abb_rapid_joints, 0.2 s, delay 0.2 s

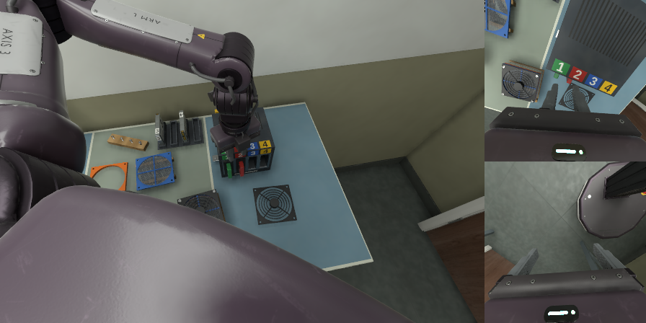R joints -56 -10 44 119 -57 -53 17, 64 -368 769, 0 0 -100, 0 100 0, 110. L joints 103 51 -118 119 -71 -1 34, 397 205 969, 1 0 -100, 84 -54 0, 28. Torso joints 809. Base. Head 29 60. Camera 111 31 1503, 44 24 -87, 48 -88 0
T_ROB_R: MoveAbsJ [-56.5,-9.7,43.7,118.5,-57.3,-52.9,17.0], vmax, fine, tool0;
T_ROB_R: g_MoveTo 110.0;
T_ROB_L: MoveAbsJ [103.3,50.5,-117.8,119.1,-70.5,-1.3,34.1], vmax, fine, tool0;
T_ROB_L: g_MoveTo 28.2;
Set_torso [808.8];
Set_base [0.0,0.0,0.0];
Set_head [28.5,59.9];

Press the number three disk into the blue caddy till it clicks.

T_ROB_R: MoveAbsJ [-56.5,-9.7,44.1,119.0,-58.4,-53.0,17.9], vmax, fine, tool0;
T_ROB_L: MoveAbsJ [106.2,60.5,-118.3,115.5,-74.3,0.8,56.6], vmax, fine, tool0;
Set_torso [805.6];
